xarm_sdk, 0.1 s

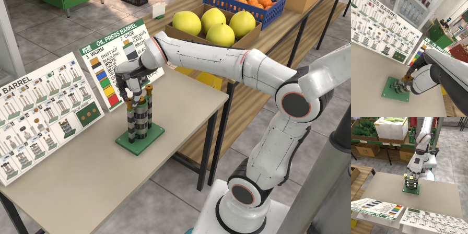R 548 -117 234, 0 1 -100, 92 -39 -1, 9, tips 21 45 176, 24 88 178, 9 62 95, -14 57 84, -30 57 76. Base. Camera 73 635 959, 27 -69 -67, -91 -41 6
arm.set_servo_cartesian([548.2, -117.1, 234.0, -179.6, -0.3, 67.0])
arm.set_gripper_position(53)
arm.move_thumb(21.1, 44.9, 176.2)
arm.move_index(23.6, 87.8, 178.2)
arm.move_middle(9.1, 61.6, 95.2)
arm.move_ring(-13.5, 57.5, 84.5)
arm.move_little(-29.9, 57.3, 76.3)
base.move(0.0, 0.0, 0.0)

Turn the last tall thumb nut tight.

arm.set_servo_cartesian([548.5, -116.7, 234.4, -179.9, 0.1, 53.5])
arm.set_gripper_position(0)
arm.move_thumb(24.3, 71.0, 167.6)
arm.move_index(26.1, 61.6, 168.4)
arm.move_middle(9.1, 61.5, 91.7)
arm.move_ring(-14.0, 58.3, 81.5)
arm.move_little(-29.7, 58.1, 73.7)
base.move(-0.2, -0.2, 0.0)
